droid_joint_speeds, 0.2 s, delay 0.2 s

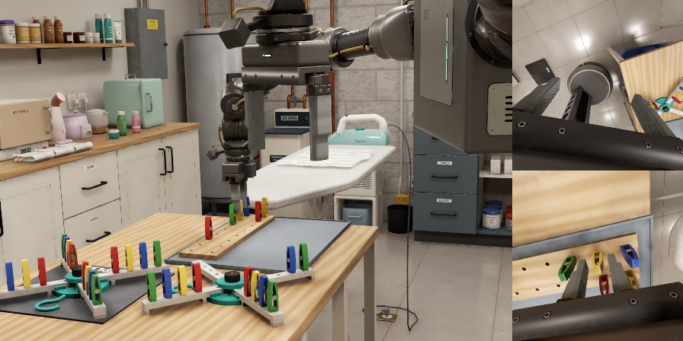R joints 83 57 -121 52 -58 18 -69, 492 -653 62, 0 0 -100, -35 -94 0, 31. L joints 136 48 -120 136 -72 25 -149, 384 311 355, 0 0 -100, 60 -80 0, 110. Torso joints 841. Base. Camera 400 1124 469, 2 -98 -17, -100 -2 -3

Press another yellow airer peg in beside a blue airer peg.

[0.00, -0.01, 0.00, -0.01, 0.00, 0.01, 0.00, 0.72, 0.00, 0.00, 0.00, 0.00, 0.00, 0.00, 0.00, 0.00, 0.000, 0.000, 0.000, 0.00]
